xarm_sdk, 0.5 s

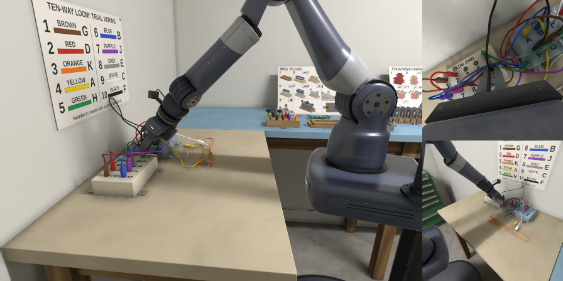R 642 139 79, 64 0 -77, -2 -100 -1, 11. Base. Camera 193 771 349, 33 -89 -32, -94 -35 -1
arm.set_servo_cartesian([642.5, 138.8, 79.2, -179.2, -40.0, -1.6])
arm.set_gripper_position(84)
base.move(0.0, 0.0, 0.0)

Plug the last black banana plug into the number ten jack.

arm.set_servo_cartesian([643.9, 138.3, 69.4, -179.3, -39.8, -1.7])
arm.set_gripper_position(0)
